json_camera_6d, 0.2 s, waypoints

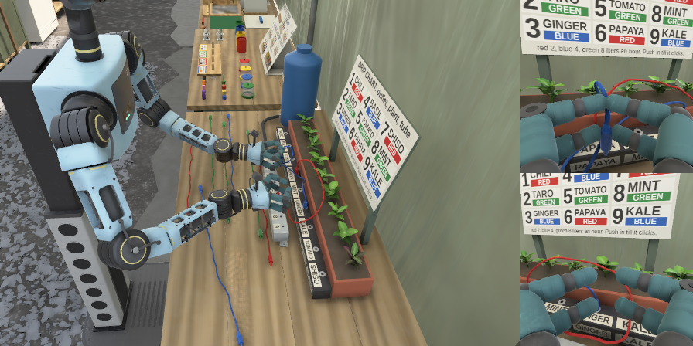R 95 49 1156, 94 -19 28, 33 61 -72, 16, tips 19 -16 109, 19 17 109, -19 17 109, -19 -17 109. L 92 -61 1332, 99 8 -6, -10 60 -79, 0, tips 19 6 109, 19 -7 109, -19 -12 109, -19 12 109. Base. Camera 926, 3 -77 -63
{"right": {"position": [0.095, 0.049, 1.156], "rotation": [0.034, -0.773, -0.634, 0.335, 0.606, -0.721], "gripper": 0.016, "thumb": [0.019, -0.016, 0.109], "index": [0.019, 0.017, 0.109], "middle": [-0.019, 0.017, 0.109], "ring": [-0.019, -0.017, 0.109]}, "left": {"position": [0.092, -0.061, 1.332], "rotation": [0.028, -0.796, -0.605, -0.097, 0.600, -0.794], "gripper": 0.000, "thumb": [0.019, 0.006, 0.109], "index": [0.019, -0.007, 0.109], "middle": [-0.019, -0.012, 0.109], "ring": [-0.019, 0.012, 0.109]}, "base": [0.000, 0.000, 0.000]}

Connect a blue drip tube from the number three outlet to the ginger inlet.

{"right": {"position": [0.095, 0.049, 1.156], "rotation": [0.034, -0.773, -0.633, 0.334, 0.606, -0.722], "gripper": 0.017, "thumb": [0.019, -0.016, 0.110], "index": [0.019, 0.017, 0.109], "middle": [-0.019, 0.016, 0.109], "ring": [-0.019, -0.017, 0.109]}, "left": {"position": [0.070, -0.044, 1.347], "rotation": [-0.014, -0.778, -0.628, -0.014, 0.628, -0.778], "gripper": 0.000, "thumb": [0.019, 0.001, 0.105], "index": [0.019, 0.001, 0.103], "middle": [-0.019, -0.004, 0.103], "ring": [-0.019, 0.004, 0.103]}, "base": [0.000, 0.000, 0.000]}
